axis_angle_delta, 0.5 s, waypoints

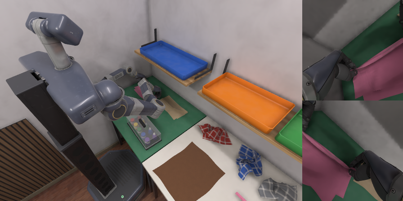R 590 15 27, 2 -1 -100, 99 -11 2, 0, tips 16 42 123, 21 55 125, 4 54 125, -12 50 122, -28 52 110. L 640 220 27, 2 -1 -100, -97 23 -2, 0, tips 16 -36 125, 22 -49 125, 4 -47 126, -13 -47 121, -28 -49 109. Base. Camera -118 -653 915, 50 51 -69, 67 -74 -6

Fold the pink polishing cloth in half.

right position: 0.7 -0.3 -0.2; rotation: 0.52 0.85 0.03 0.5; thumb: 0.1 1.4 -0.6; index: -0.1 -1.0 -0.3; middle: 0.0 -0.4 -0.2; ring: 0.0 0.1 0.0; little: 0.0 0.0 0.0
left position: 0.6 -0.1 -0.3; rotation: 0.15 -0.98 0.09 0.1; thumb: 0.1 -1.9 -0.7; index: -0.2 1.2 -0.5; middle: 0.1 0.6 -0.3; ring: 0.0 0.0 0.0; little: 0.0 -0.1 0.0
